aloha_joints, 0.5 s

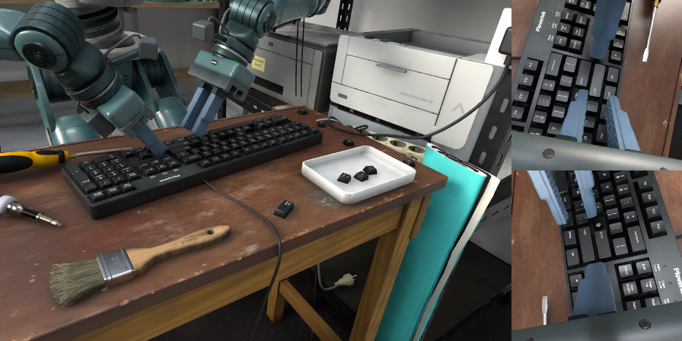R joints 44 47 -57 102 -94 67 -50, 437 -124 33, 1 58 -82, 100 -1 1, 0. L joints 69 26 -88 97 -97 53 -24, 429 -49 49, 0 -56 -83, -100 1 -1, 22. Torso joints 292. Base. Camera 921 -359 289, -64 60 -49, 65 75 7
[1.196, 0.447, -1.533, 1.687, -1.693, 0.927, -0.420, 0.20, 0.763, 0.822, -0.999, 1.774, -1.642, 1.169, -0.864, 0.00, 0.292, 0.000, 0.000, 0.000]

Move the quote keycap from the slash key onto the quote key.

[1.195, 0.440, -1.530, 1.669, -1.684, 0.928, -0.432, 0.20, 0.754, 0.805, -1.015, 1.747, -1.664, 1.160, -0.870, 0.00, 0.291, 0.000, 0.000, 0.000]
